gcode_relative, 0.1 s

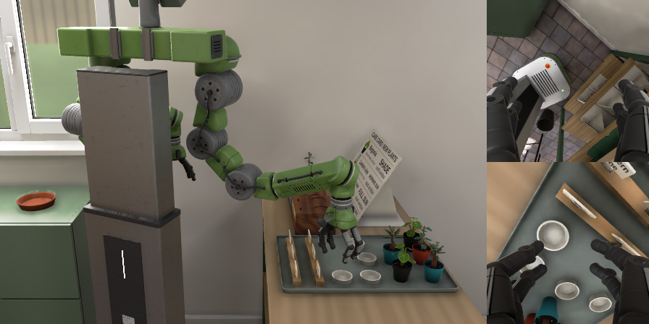R 99 -579 83, 3 0 -100, 43 90 1, 61, tips 18 -39 147, 18 38 147, -18 39 147, -18 -38 147. L 339 149 118, 0 0 -100, 87 -49 0, 126, tips 18 74 147, 18 -74 147, -18 -74 147, -18 74 147. Base. Camera -1218 -906 797, 86 41 -31, 43 -90 -1

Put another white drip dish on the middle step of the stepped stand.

T1 G91 G1 X-8.6 Y-4.1 Z-2.8 A0.3 B0.3 C0.0 S60.5
